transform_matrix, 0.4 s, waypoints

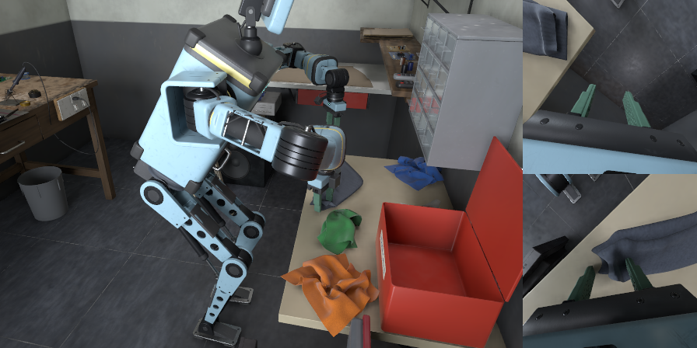R 398 -133 16, 5 10 -99, 46 88 11, 56. L 389 347 70, 1 0 -100, -50 86 -1, 50. Base. Camera 431 -1146 672, -19 85 -49, 97 22 0
right matrix: -0.889 0.456 0.046 0.398 0.459 0.883 0.097 -0.133 0.004 0.108 -0.994 0.016; gripper: 0.056
left matrix: -0.865 -0.502 0.008 0.389 -0.502 0.865 -0.002 0.347 -0.006 -0.006 -1.000 0.070; gripper: 0.050
base: 0.000 0.000 0.000

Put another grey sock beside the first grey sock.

right matrix: -0.889 0.456 0.044 0.400 0.458 0.883 0.104 -0.130 0.009 0.112 -0.994 0.011; gripper: 0.016
left matrix: -0.863 -0.505 0.012 0.389 -0.505 0.863 -0.003 0.347 -0.009 -0.009 -1.000 0.070
